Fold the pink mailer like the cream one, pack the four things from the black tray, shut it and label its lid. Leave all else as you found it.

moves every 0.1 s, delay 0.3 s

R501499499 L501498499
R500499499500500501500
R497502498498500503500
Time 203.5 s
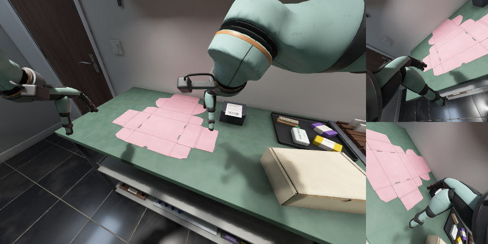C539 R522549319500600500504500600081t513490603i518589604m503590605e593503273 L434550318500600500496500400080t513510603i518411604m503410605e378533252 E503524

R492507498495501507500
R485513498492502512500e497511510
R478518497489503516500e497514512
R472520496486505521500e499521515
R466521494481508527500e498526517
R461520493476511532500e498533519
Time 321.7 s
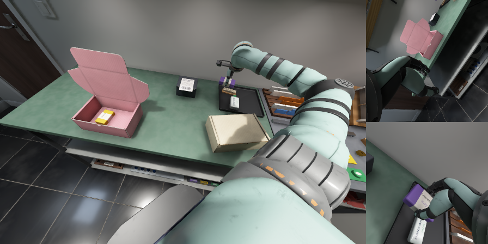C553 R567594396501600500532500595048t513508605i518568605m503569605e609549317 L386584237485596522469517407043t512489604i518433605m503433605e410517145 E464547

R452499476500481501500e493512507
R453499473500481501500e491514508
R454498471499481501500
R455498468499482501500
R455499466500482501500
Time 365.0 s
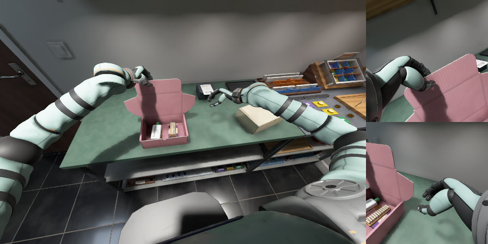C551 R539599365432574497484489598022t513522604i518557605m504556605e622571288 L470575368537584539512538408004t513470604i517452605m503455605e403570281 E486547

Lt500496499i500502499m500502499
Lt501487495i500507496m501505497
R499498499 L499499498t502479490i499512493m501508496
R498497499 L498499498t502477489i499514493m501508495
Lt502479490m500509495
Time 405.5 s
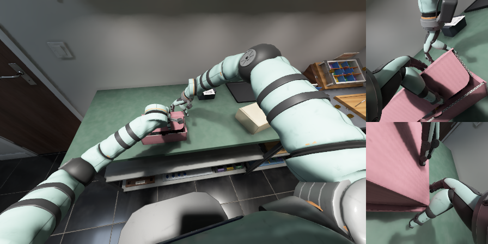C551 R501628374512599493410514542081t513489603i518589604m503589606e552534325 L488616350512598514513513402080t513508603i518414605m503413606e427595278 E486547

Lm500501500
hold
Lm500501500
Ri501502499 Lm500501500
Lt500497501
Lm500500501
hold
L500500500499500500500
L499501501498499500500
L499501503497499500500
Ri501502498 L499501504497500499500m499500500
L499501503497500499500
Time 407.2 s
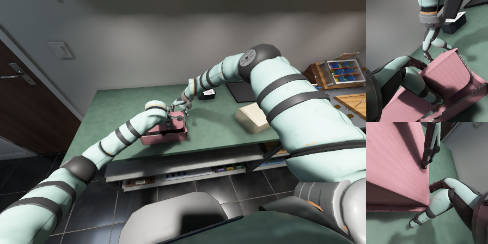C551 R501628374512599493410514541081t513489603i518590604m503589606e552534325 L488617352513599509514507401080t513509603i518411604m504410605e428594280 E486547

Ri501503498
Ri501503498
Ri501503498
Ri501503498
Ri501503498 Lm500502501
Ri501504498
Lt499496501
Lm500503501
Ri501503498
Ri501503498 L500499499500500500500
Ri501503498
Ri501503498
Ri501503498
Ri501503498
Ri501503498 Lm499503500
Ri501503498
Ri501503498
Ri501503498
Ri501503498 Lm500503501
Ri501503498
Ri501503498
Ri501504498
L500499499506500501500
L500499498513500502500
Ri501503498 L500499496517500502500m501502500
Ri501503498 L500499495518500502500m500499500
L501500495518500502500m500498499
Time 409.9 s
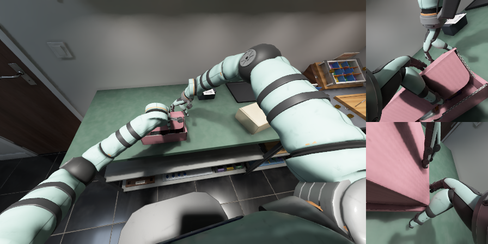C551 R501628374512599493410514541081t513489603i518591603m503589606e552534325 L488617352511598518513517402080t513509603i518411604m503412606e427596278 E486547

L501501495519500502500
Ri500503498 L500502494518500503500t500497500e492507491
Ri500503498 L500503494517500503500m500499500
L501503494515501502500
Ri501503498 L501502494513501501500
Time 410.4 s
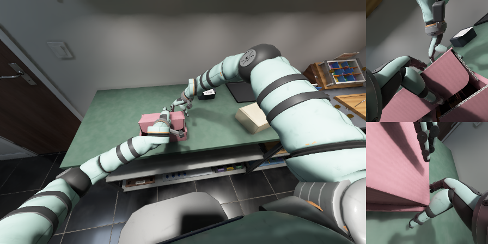C551 R501628374512599493410514541081t513489603i518591603m503589606e552534325 L488617350507588547512546412080t513508603i518411604m503411605e424601273 E486547

Ri501503498 L500502496508500501500
Ri501503498
Ri501503498 L500499500501500500500
Ri501503498 L500499500
Ri501503498
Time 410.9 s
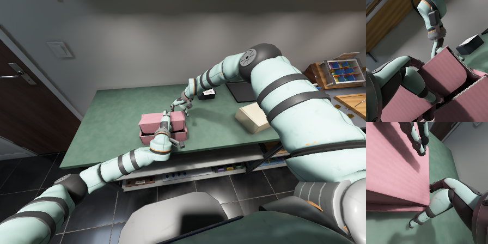C551 R501628374512599493410514541081t513489603i518591603m503589606e552534325 L488618348505576564510564424080t513507603i518411604m503410605e422604268 E486547

Ri501503498
Ri501503498
Ri501503498
Ri501503498 Lt500498501
Ri501503498
Ri501503498
Ri501503498
Ri501503498
Ri501503498
Ri501503498
Ri501503498 Lt501498500
Ri501503498
Ri501503498
Ri501503498
Ri501503498
Ri501503498
Ri501503498
Ri501503498
Ri501503498
Ri501503498
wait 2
L500498498501500500500t500495501i500502501m500503500
L500498497502500500500t500493502i500504501m500505500
L500499497503500500500
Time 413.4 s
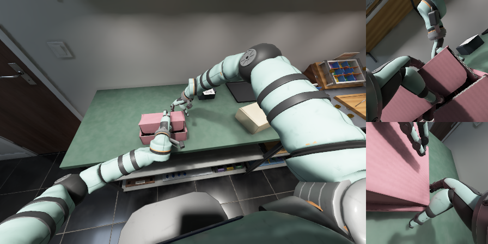C551 R501628374512599493410514541081t513489603i518591604m503589606e552534325 L488618349505576565510564424080t513507603i518411604m503410605e422604268 E486547

L500499497503500500500t499493502
Ri500503498 L500499496503500500500t499497501i500501499m500503500
Ri500503498 L501500496t499498500i500499499m500505500
L501501497501500501500t500499500
Ri501503498 L500501498t499500500
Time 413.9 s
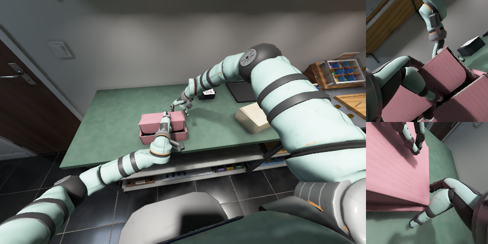C551 R501628374512599493410514541081t513489603i518591604m503589606e552534325 L489618347505573568510567427073t513503605i517419607m503416605e421605267 E486547

Ri501503498 L499500500498500500500t500500501
Ri501503498 L499500501494499499500t500497500i500493498m500501500
Ri501503498 L499500503489499498500t500492501i500496499m500502500e502494507
Ri501503498 L499500504484500498500t500491500i500498499m500503500
Ri501503498 L499500504482500498500t500492501
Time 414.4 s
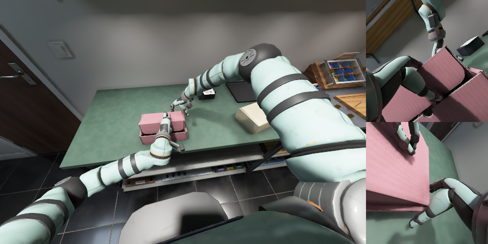C551 R501628374512599493410514541081t513489603i518591604m503589606e552534325 L489619347505576565510564424071t513503605i517420607m503420605e422605267 E486547

Ri501503498 L500501503483500498500
Ri501503498 L500502501484500498500m500503501
Ri501503498 L500502500485500498500t500495500e504493509
Ri501502498 L500502500490500498500i500498499
Ri501502498
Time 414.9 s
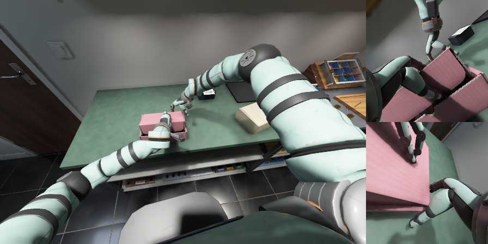C551 R501628374512599493410514541081t513489603i518591603m503589606e552534325 L488621348508592539513538408065t513499605i517420607m503421605e424603271 E486547

Ri501502498
Ri501503498
Ri502503498 Lt500496500i500498499m500502500
Ri502503498 L500501498498500500500t500499500i500499500m500501500
Ri502502498 L500501496497500500500t500501500m500499500
Ri501502498 L501502495496500499500m500499500
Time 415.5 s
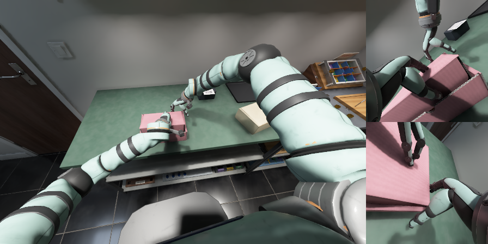C551 R501628374512599493410514542081t513489603i518591604m503589606e552534325 L489621348510595531513530405065t513499605i517421607m504421605e425601273 E486547

R500496500t500502501i500501500m500498500 L501501495495500499500m500501500
R503483505502502502500t500504501i499497501m500499500 L501500495494500499500t500499500i500501500m500501500
R508471510505505504500t500509502i499493502m500497500 L501500494494500499500t500502500i500501500m500500501
R515477511508508506500t500514503i499489503m500495500 L501502494494500499500t500509499i500497499m500493501
R521489511510511507500t499500500i500496500m500499499 L501504494495500499500t500509499i501493498m500491500
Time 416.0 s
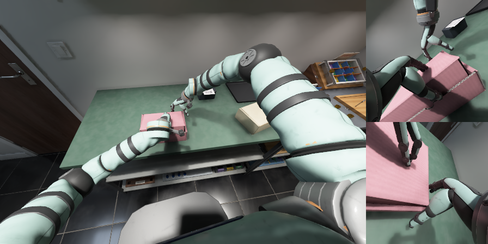C551 R501627374511599493410513542081t513490604i518591604m503588606e552534325 L489622346511596525513523404070t513501605i517419607m504417605e426601272 E486547

R524496511511512508500t500500499i500498499m500496499 L500505496i501491497
R523499512511512509500t500497500i500501500m501500500 L500506497i501491497m500496500
R522500512511511509500t500506501i500497501m500497501 L500507498i501492497
R522500512511511509500t500501500i500495500m500495501 L500508499
R522499512511512509500t500500499i500497499m500495500 L500508499i500499500m499502501
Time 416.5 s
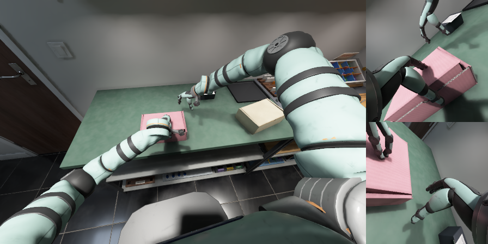C551 R511620382498600509419493558074t513497605i517582605m503584605e564528324 L489624344512598518514516402080t513510603i518414605m504408605e426602272 E486547

R522499512512512509500t500501498i500499499m500496499 L499506499
R522499511512512509500t500506499i500496500m500496500e529524493 L499504500i500501501m500504501
R522499511511512509500t500503499i500495500m500495500 L499499500
R521500511511512509500t500504500i500495500m500495500 L498486500499501500500m500505500
R521500512512512509500t500504500i500495500m500495500 L497472501499503501500t500498500i500502500m500507500e497489510
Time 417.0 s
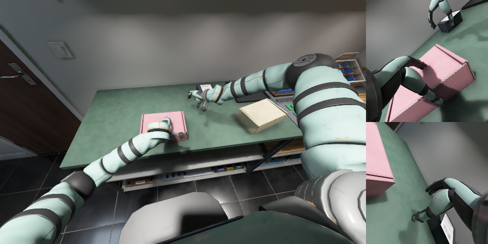C551 R523620390486594532438467571065t513501605i517578605m503578605e584538322 L489627343512598518513516402080t513510603i518410604m503406605e426603271 E486547

R521499511512512509500t500505500i500495500m500495500 L491474503498509503500t500496501i500502501m500502500
R521499511512512509500t500504500i500495500m500495500 L485484505497515504500t500496501m500502500
R520500511512512509500t500504500i500495500m500495500 L483490506498517504500t500495501
R520500511512511509500t500504500i500495500m500495500e501524496 L482493506498517505500t500491502i500502501m500503501
R520500511512511509500t500504500i500495500m500495500e499524496 L483495507497518505500t500497500i500503500m500504500
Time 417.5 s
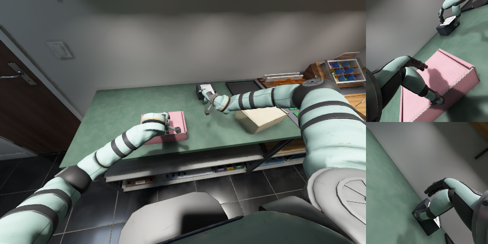C551 R536620399481580557465440572049t513508604i517569605m504570605e596555316 L485618345510599513500514401080t513507604i518415606m503412605e421597275 E486547

R519500511511512509500t500504500i500495500m500495500e500531493 L483495507497518505500t500497500i500502500m500505500
R520500511511512509500t500504500i500495500m500495500e500537490 L483495507497517505500i500500499
R519500510511511508500t500504500m500496500e497535490 L485495506498516504500i500498499m500504500
R512500505507507504500t500504500m500497500e495522495 L490496503499510502500i500497499m500503500
R504499500503503501500t500504500
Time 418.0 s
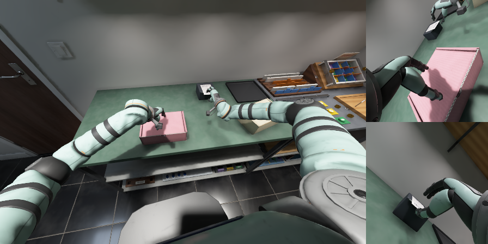C551 R547620406483564575490423564037t513513605i517562605m504563605e598566314 L477616348504600507469508405069t513501605i518420607m504418605e412589276 E486547

Rt500504500i500497500m500498500 Lt500498500i500494499
Rt500502500i501500500m500499500 Lt499500500i500493498
Rm499500500 Li500498499
Ri500501500m500501500
R498497500 Li500504500
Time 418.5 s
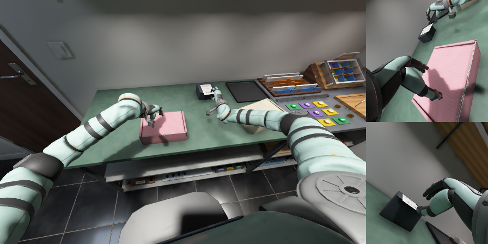C551 R552620408486557581500418557027t513519605i517558605m504559605e598575311 L474615350502600505457505410067t513499605i518418606m504421605e409585277 E486547

L499500499
Li500503500
Lt500497500i500499500m500502500
Lt501492501i500503501m500504500
Lt500501500i500498500m499500500
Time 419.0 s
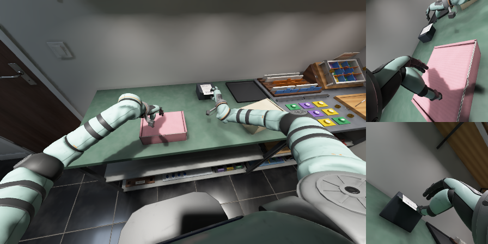C551 R551620409486557581500418557028t513519605i518559605m504560605e597575311 L474616350502600505457505410067t512500605i518420606m504421605e409585277 E486547

R499501503t500502500i500499500m500499500 L497497500500503501500t500498500i500502500m500501500
R500506511500499500500t500507499i500496499m500498499e487511503 L492496502499508503500t500501499i500500499m500501500
R500510518t500502500i500499500m500499500e479518503 L488496503498511503500i500507499m500505500
R498514522t500506499i500496500m500498500e470520505 L488496504498512503500t500498499i500502499m500504500
R497513519t500500501i500499500e468516506 L488496504498513503500t500496500i500503500m500505500
R497508512t500503500i500496500m500495500 L487496504498513504500t500495500i500505500m500504500
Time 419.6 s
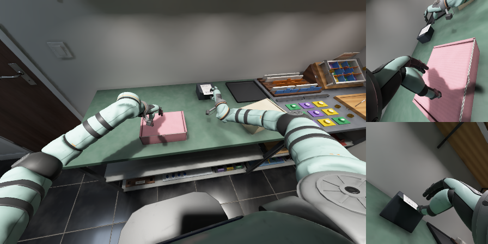C551 R551622413485557581500418557023t513523604i518557605m504558605e592580312 L471615351499600504450503413061t513497605i518422606m503424605e407583278 E486547

R498502506t500503500i500496500 L488496504498512504500t500495500m500505500
Rt500505500i500496500m500495500 L489496504498512503500t500496500i500504500m500504500
Ri500495500m500495500 L489495504499512503500t500496500i500505500m500505500
R500498498t500504500i500496500m500495500 L488496503499512504500t500496500i500505500m500505500
Rt500504500i500495500m500495500 L488496504498513504500t500496500i500505500m500505500
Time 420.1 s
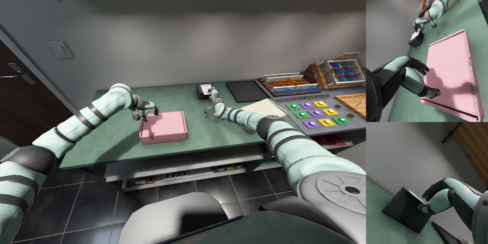C551 R550628420485557581499418557015t513526604i517553605m504554605e582584314 L465614354493600500431495428048t513491604i517430605m503431605e407578280 E486547

Rt500504500i500495500m500495500 L488496504498513504500t500496500i500505500m500505500
Rt500504500i500495500m500495500 L488496504498512504500t500496500i500505500m500505500
Rt500505500i500495500m500499500 L488496504498512503500t500496500i500505500m500504500
Rt500504499i500498499m500498499 L491497502499509503500t500496500i500505500m500503500
Rt501509497i500496498m500497498 L496498500t500496500
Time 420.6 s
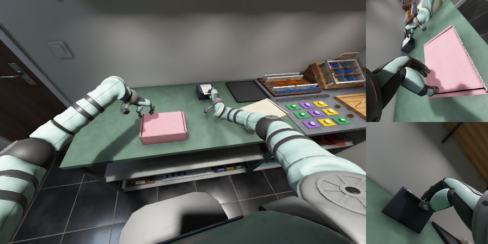C551 R550628420485557581499418557004t513531605i518547605m504547605e582584314 L459613356487599500417489445037t513486605i517436605m503438605e408574282 E486547

Rt501509496i500495497m500496498 L499499499500501500500t500499500i500501500
Rt501513496i499493497m500494498 Lt500494499i500504499m500502499
Rt501514495m500494498 Lt500499500i500501500m500501500
R500493498t501515495i499493497m500494498 Lt500499500i500499500m500499500
R500482498t502516494i500493497m500493497 Lm500499500
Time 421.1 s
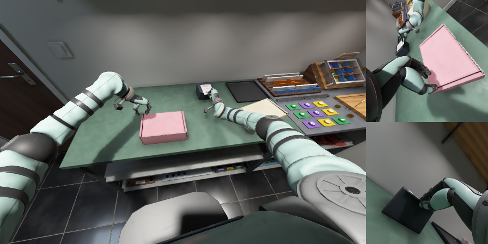C551 R550628421485557581500418557000t513532605i518543606m503546605e582584314 L455612358483599500411485457026t513481605i517442605m503442605e410572284 E486547

R500468500t502516494i500492496 L500498499
R499455502
R493452498e516474504
R483457489e513477503
R473470479500501500500e509487500
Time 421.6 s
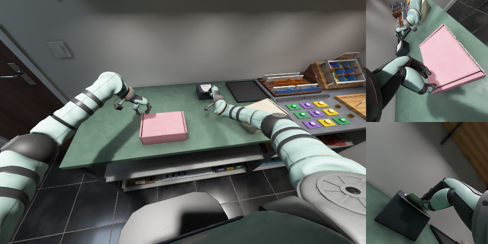C551 R550621420486557581500418557000t513534604i518541605m503543605e587580313 L455612357483599499411485457024t513479604i517442605m503442605e410572284 E486547

R467484470e504499498
R463495465500501500500e499507498
R463498464e494511499
R463498464500501500500e491515499
R462498463500502500500e487517500
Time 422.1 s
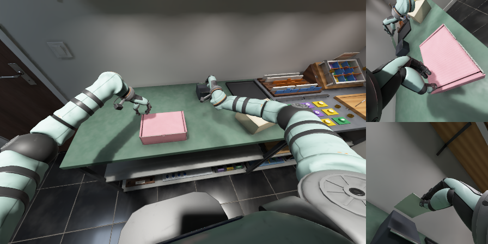C551 R538603411487557581500418558000t513534604i518541605m503543605e595572314 L455612358483599499411485457024t513479604i517442605m503442605e410572284 E486547

R462499463e483518500
R463498464501501500500e481519500
R463498464501502500500e477520499
R463499464e474522498
R463498464500501500500e472522497
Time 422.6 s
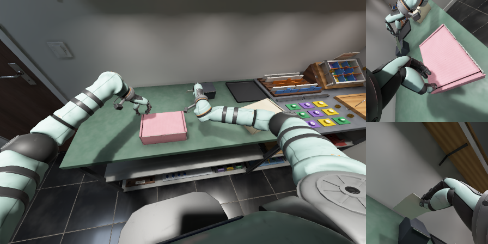C551 R517602391489557581502418558000t513534604i518541605m503543605e588581313 L455612358483599499411485457024t513479604i517442605m503442605e410572284 E486547

R463499464500501500500e469522495
R463498464500501500500e466521493
R463498464500501500500e464520491
R464499464500502500500e463519490
R464498464e461517488
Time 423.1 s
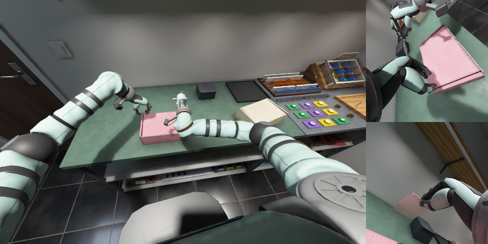C551 R497602371491557582503418558000t513534604i518541605m503543605e572594310 L455612358483599499411485457024t513479604i517442605m503442605e410572284 E486547

R472498472501501500500e470511489
R487498487
R498499497
hold
hold
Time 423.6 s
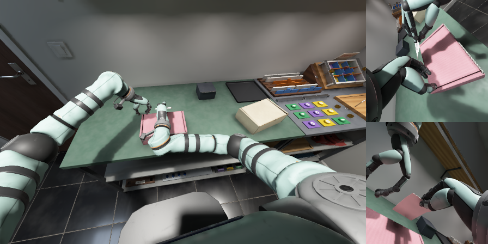C551 R480602355494557582505418557000t513534604i518541605m503543605e557601305 L455612358483599499411485457024t513479604i517442605m503442605e411572285 E486547

hold
hold
R502499498
hold
L501498499
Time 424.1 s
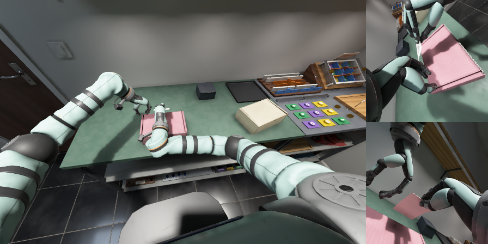C551 R479602354493557582505418557000t513534604i518541605m503543605e556601305 L455612358483599499411485457024t513479604i517442605m503442605e410572284 E486547

hold
hold
R502507495500495500500 L505499501
R503514490500491500500i499492496m501496498 L510500503
R503514487500494501500 L517501505500500501500
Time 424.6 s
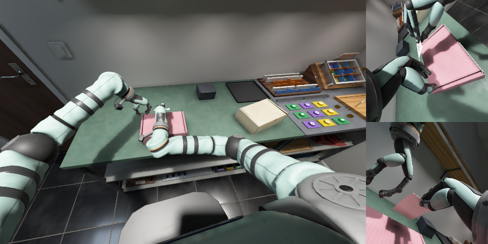C551 R480602354493557582505418557000t513534604i518541605m503543605e556602305 L455612358483599499411485457024t513479604i517442605m503442605e411572285 E486547

R503512487500498501500 L523502506
R502513486 L526505506
R502514487 L527507505
R501514489e501505496 L525508504
R501514490t501512496i499494498m500497499 L521510502
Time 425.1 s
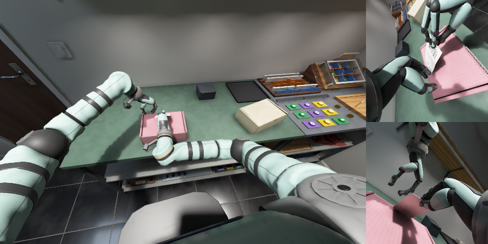C551 R480611348486557581500418557000t513534604i518540605m503544605e561605302 L465614361483598499411484457024t513479604i517442605m503442605e419572289 E486547

R501514492t500504499i499498500m500499500 L514511500
R501513493t500499500i500501500m500501500 L507511500
R501512494t500499500 L502511499
R501510496t500498500i500502501m500502500 L500511498
R500505498t500498499i500504501m500503499 L500508498
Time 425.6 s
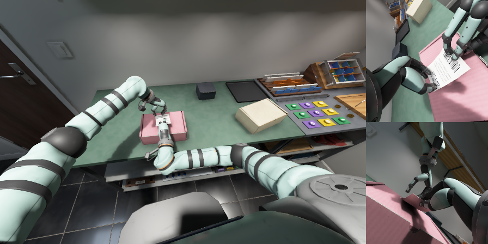C551 R481619343486557581500418557000t512532605i518541605m503544606e562608298 L474620363483598499411484457024t513479604i517442605m503442605e427574291 E486547

Rt501495499i500509501m500506499 L500505499
R500497499t501491499i500514501m500508500
Rt501491500i500512501
Rt501493500i500510500
R499497497i500503499
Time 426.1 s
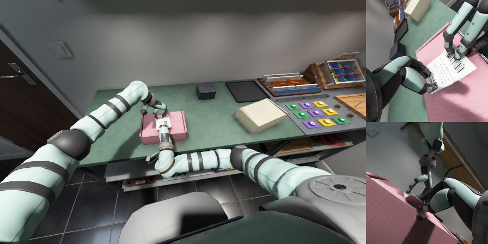C551 R481622343486557581500418557010t512526604i518546607m503550605e562609297 L475624363483599500411485457023t513479604i517444604m503442605e428576290 E486547

R500497496 Li501497501
R500496493t502500499
R501495488 Li500495502
R503495483t501501500e503502497
R507493478t500502500 Li500493502m500499501
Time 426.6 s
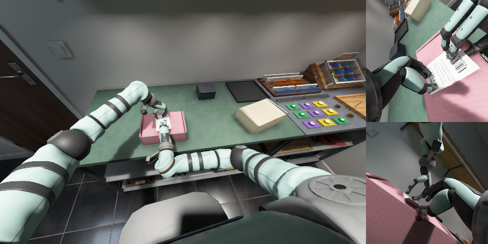C551 R481621342486557581500418557022t513520604i518554605m503554605e562609297 L475624363483599499411485457023t513479604i518445604m503443605e428576290 E486547

R514490477 Li500492502
R529485487t499503500 L499496499i500491502
R542480502499500500500t499503500i500501500e541490505 L500490496i499491502
R546478513497499499500t499503500i500499500m500499500e546481510 L503490481i499496500
R546478518495499499500t499500500i500503500m500502500e548474511 L505496467i500503499
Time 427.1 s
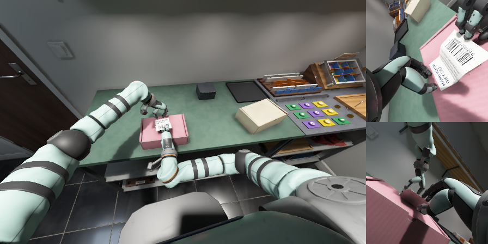C551 R489617334486557581500418557020t514521604i518554605m503554605e570611294 L474624363483599499411485457025t513479604i518442606m503442606e428576291 E486547

R542479522491498499500e547467512 L503505474
R539479527487497498500t500498500i500503500m500503500e545459512 L500511489i500504499
R538480531484496497500t500497500i500503500m500503500e544452511 L499508498
R537481532483496497500m500503500e541445509 L499503499
R536481532483496498500t500496500i500504500m500504500e537440504 L498496499
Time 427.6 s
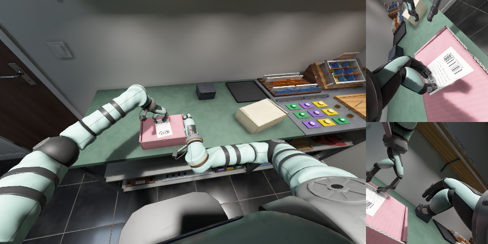C551 R511608343484566573497426567021t513523604i518556605m503555605e591600299 L476624354483598500411484457025t513479604i518441606m503442606e420579287 E486547

R533481530484496498500e531442499 L498490496i501499501
R520487517491498499500i500502500e517464498 L501491480
R506494503497500500500 L504497466
L502504474
R499498498 L500511489
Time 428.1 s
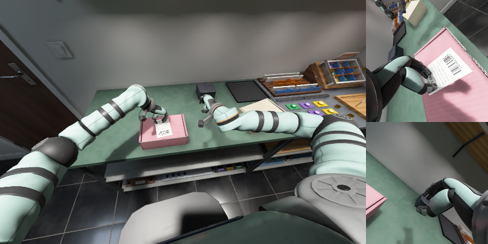C551 R530599359482586548488450586030t512518604i518561605m503560605e613566301 L476622350483598499411484457025t513480604i518442606m503442606e416579284 E486547

L500508498
hold
hold
L498503499
Li500497500
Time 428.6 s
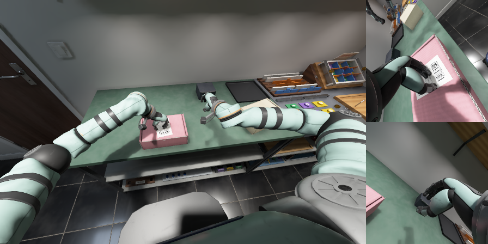C551 R530599360482586548488450586030t512518604i518561605m503561605e613566302 L477624344483599500411485457023t513480604i518444605m503442606e414582283 E486547

Li500496500
hold
Li500496501
hold
R498498499 Li500495502
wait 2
Li500494501
hold
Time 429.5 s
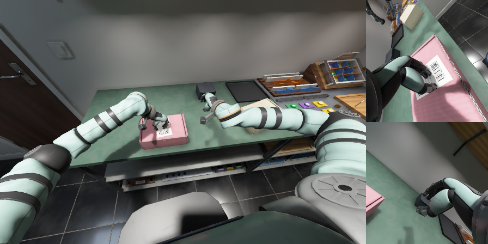C551 R530599360483586548488450586030t512518604i518561605m503561605e613566302 L477624344483599500411485457023t513479604i518444605m503442605e414582283 E486547

L499499499500499501500
L499492497500498501500i500493501
R499499499 L502489489500498500500i500494501
L505492477i500501500
L505500476i500504500
L502509486
L500511496i500503499
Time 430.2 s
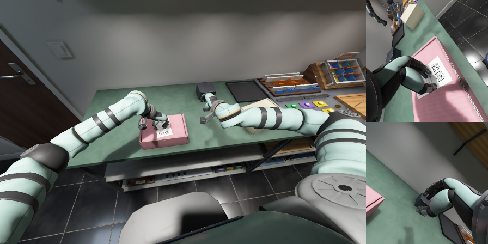C551 R530599359483586547488450586030t512518604i518561605m503561605e614566302 L478622342483599499412484455027t513479604i518438606m503442606e412581282 E486547

hold
hold
hold
Li500499501
hold
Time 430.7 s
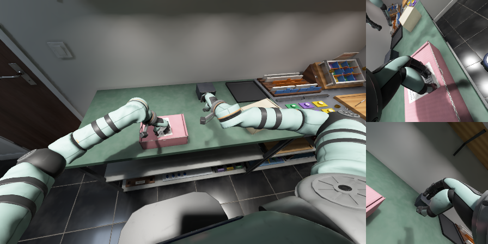C551 R530599359482586548488450586030t512518604i518561605m503561605e613566302 L479625336483599499412485455024t513480604i518443605m503442605e410583280 E486547

hold
L498494499
L496485499t500502500i500495501m500497500
R499498499 L491473500500499499500i500496500
L482466500501497498500t500502500i500498500
L467470499502494496500
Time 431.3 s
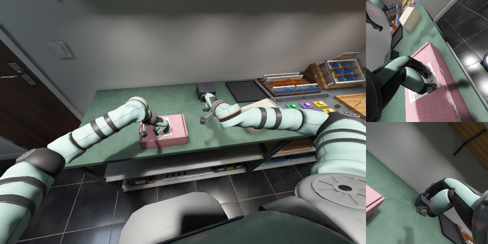C551 R530599359483586548488450586030t512518604i518561605m503561605e613566302 L479622336483599499412485455026t513480604i518441606m503441606e410581280 E486547

L454478499502492494500
L449483500502491493500
L448483501502491493500
L449483501502492493500
L449483500503492493500
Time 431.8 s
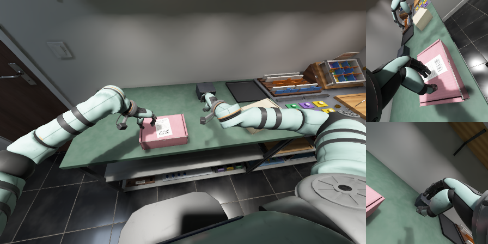C551 R530599359482586548488450586030t512518604i518561605m503561605e613566302 L463609336491600501416493446029t513482604i518439606m503439606e398576275 E486547

L449483500503491493500e480498471
L453485500502491494500
L471491500501495496500
hold
hold
